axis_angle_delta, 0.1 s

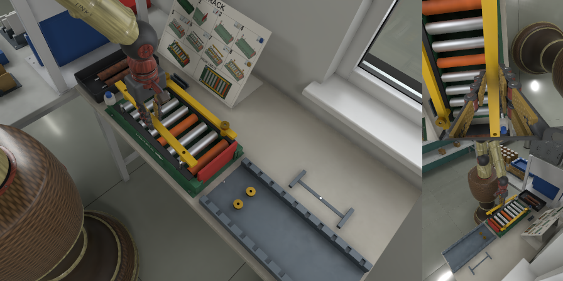R 432 -201 968, 0 -1 -100, -97 24 -1, 21. Camera 58 -618 1694, 48 27 -84, 57 -82 6

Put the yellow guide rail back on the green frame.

position: -1.0 1.5 -1.4; rotation: 0.10 0.08 0.99 3.5; gripper: 1.0
